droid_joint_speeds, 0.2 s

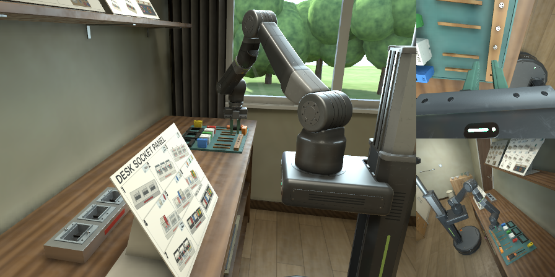R joints 50 60 69 1 50 -151, 392 -498 82, 1 1 -100, -98 -18 -1, 20. Torso joints 520. Base. Camera 213 969 541, 20 -93 -32, -98 -21 0

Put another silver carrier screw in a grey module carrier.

[0.21, 0.25, -0.24, -0.02, -0.02, 0.01, 0.82, 0.001, 0.000, 0.000, 0.00]
